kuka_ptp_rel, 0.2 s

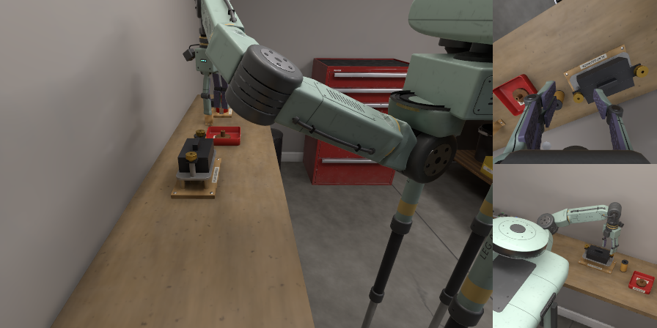R joints -22 112 70 90 -113 -108 129, 657 -231 193, 1 0 -100, 43 90 0, 60. Torso joints 610. Base. Camera 570 534 406, 0 -89 -46, -100 0 1

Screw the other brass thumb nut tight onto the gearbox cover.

PTP_REL {A1 -3.13, A2 2.69, A3 -0.66, A4 4.40, A5 -4.27, A6 1.82, A7 -18.88}
SET_torso({t1 1.3})
